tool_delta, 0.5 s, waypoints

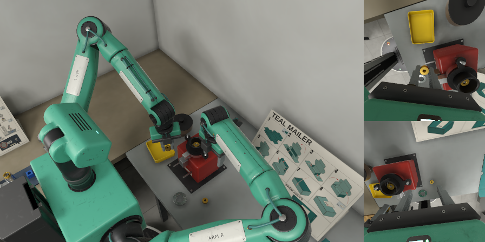R 69 915 606, 0 100 -1, 60 -1 -80, 66. L -105 970 694, 1 100 1, 98 -1 20, 23. Base. Camera 1142, -4 76 65, 100 5 0

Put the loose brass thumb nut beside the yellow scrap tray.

R510397515501500500500 L482454604500499541478 B500500500
